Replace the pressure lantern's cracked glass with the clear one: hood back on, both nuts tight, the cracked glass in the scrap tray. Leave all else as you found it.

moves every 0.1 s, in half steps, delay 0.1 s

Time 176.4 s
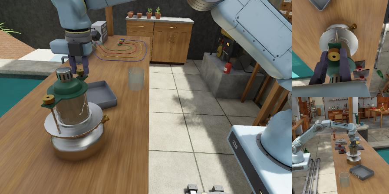C533 R454555369500600500600500496024e534493363

hold
hold
R500478500501508502500
R504458501499520504500
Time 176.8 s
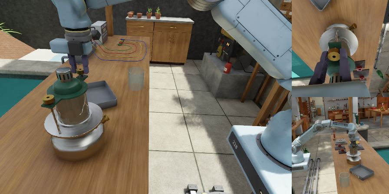C533 R454554370500600500600500494024e534493363

R520462508501536516500e544452507
R533480517502548527500e571430513
R539494523502552533500e580428514
R536514520501548535500e574442516
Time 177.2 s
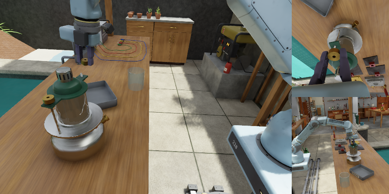C533 R460548373483598504592517464024e547480365

R531532517500544538500e564454509
R529544518497546537500e543462484
R533558519489556533500e521472468
R534570521482564529500
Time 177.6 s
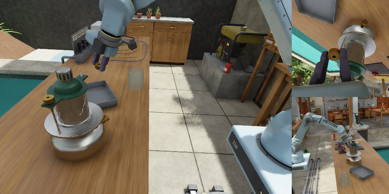C533 R467558376461591512565536433024e557472363

R536586522473576515500
R538600521463586497500
R536604522460588479500
R538602521460586467500
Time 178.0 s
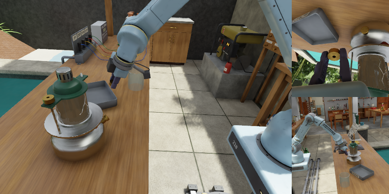C533 R475579381469594512511516402024e550477361

R536598520467584462500
R536600520473584462500
R526584517481572474500
R518566515492556488500
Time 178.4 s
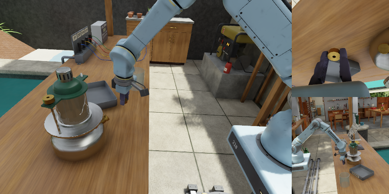C533 R482600385498600501454500411024e537491365

R509536510499532496500
hold
R500500500
hold
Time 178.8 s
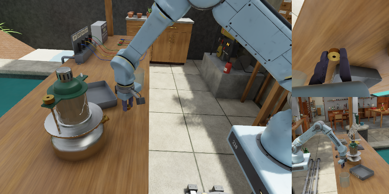C533 R484604387500600500441500419024e534494365

hold
R500516500
R500534500
R500538500
R500528500
